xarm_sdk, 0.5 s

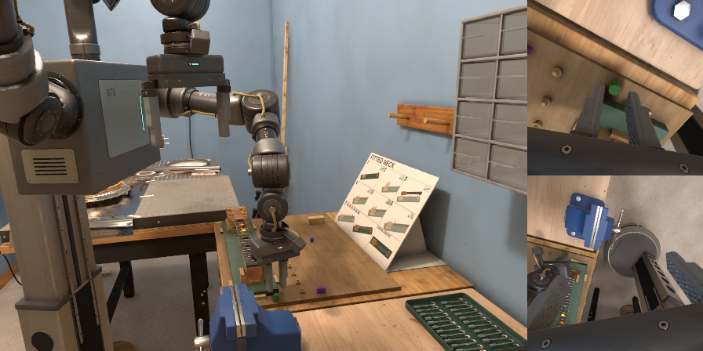R 382 -281 1342, 0 0 -100, -70 -72 0, 110. L 479 -31 936, -1 0 -100, -85 -53 0, 25. Base. Camera 577 -877 1417, -13 96 -23, 99 13 -4
right.set_servo_cartesian([381.6, -280.7, 1342.3, 179.9, 0.1, -44.3])
right.set_gripper_position(850)
left.set_servo_cartesian([479.1, -30.6, 935.6, 179.7, 0.3, -57.9])
left.set_gripper_position(195)
base.move(0.0, 0.0, 0.0)

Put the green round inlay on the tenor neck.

right.set_servo_cartesian([381.4, -279.9, 1342.6, 179.9, 0.1, -44.3])
left.set_servo_cartesian([479.3, -29.4, 933.0, 179.9, -0.1, -58.0])
